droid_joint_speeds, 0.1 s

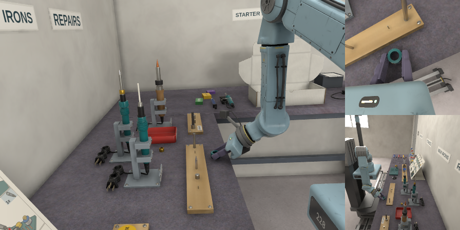R joints 74 59 0 122 106 66 -19, 322 -431 17, 79 -24 -57, -29 -96 1, 30. Torso joints 483. Base. Camera 411 347 404, 6 -95 -31, -100 -4 -7

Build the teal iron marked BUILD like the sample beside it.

[-0.05, -0.33, 0.02, 0.02, -0.37, -0.20, 0.38, 0.98, 0.000, 0.000, 0.000, 0.00]
